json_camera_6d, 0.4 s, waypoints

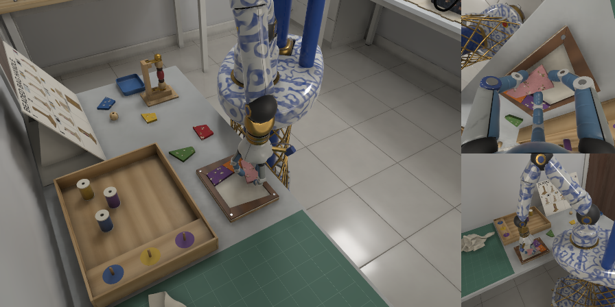R 62 57 1020, -3 66 75, -62 58 -53, 40, tips 0 -27 147, 24 14 147, -25 15 147. Base. Camera 808, 0 -71 -70
{"arm": {"position": [0.062, 0.057, 1.020], "rotation": [0.780, 0.489, -0.390, -0.625, 0.576, -0.528], "gripper": 0.040, "thumb": [0.000, -0.027, 0.147], "index": [0.024, 0.014, 0.147], "middle": [-0.025, 0.015, 0.147]}, "base": [0.000, 0.000, 0.000]}

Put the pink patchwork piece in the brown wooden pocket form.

{"arm": {"position": [0.060, 0.059, 1.027], "rotation": [0.757, 0.517, -0.399, -0.652, 0.566, -0.504], "gripper": 0.024, "thumb": [0.000, -0.024, 0.145], "index": [0.021, 0.012, 0.146], "middle": [-0.021, 0.011, 0.146]}, "base": [0.000, 0.000, 0.000]}
